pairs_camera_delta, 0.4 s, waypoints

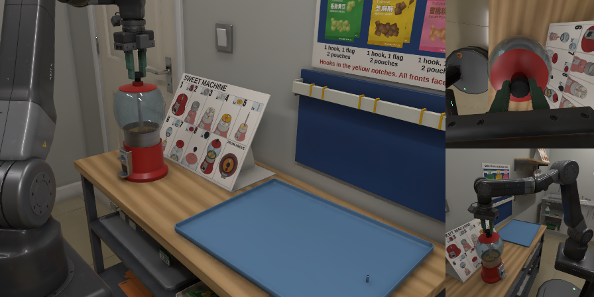R -250 -218 1199, 0 93 37, 63 -29 72, 30. Base. Camera 560, 0 -93 -37

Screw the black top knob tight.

position x=+1 y=+1 z=+0 rotation rx=+0.1 ry=+35.6 rz=+14.3 grip=-30 | base forward=+0 left=+0 turn_left=+0.0
